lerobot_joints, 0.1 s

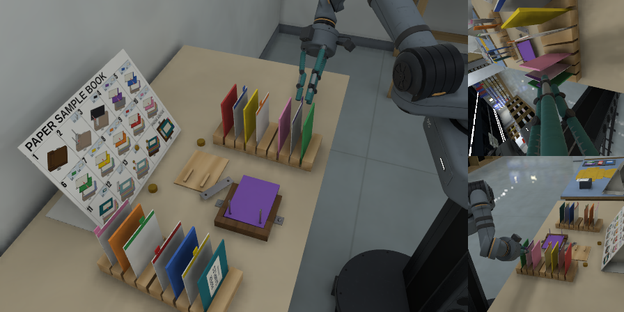R joints 2 67 62 75 -9 109 -128, 431 -198 159, 16 77 -61, 29 -63 -72, 23. Torso joints 858. Base. Camera 514 709 832, 9 -69 -72, -99 -13 0
{"j1.pos": 1.5, "j2.pos": 67.1, "j3.pos": 62.4, "j4.pos": 75.0, "j5.pos": -9.4, "j6.pos": 109.3, "j7.pos": -128.0, "grip.pos": 18, "t1.pos": 858.1, "forward.pos": 0.0, "left.pos": 0.0, "turn_left.pos": 0.0}

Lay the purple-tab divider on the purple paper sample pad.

{"j1.pos": -1.5, "j2.pos": 69.5, "j3.pos": 62.9, "j4.pos": 76.7, "j5.pos": -7.3, "j6.pos": 105.7, "j7.pos": -127.0, "grip.pos": 18, "t1.pos": 858.1, "forward.pos": -0.1, "left.pos": 0.0, "turn_left.pos": 0.0}
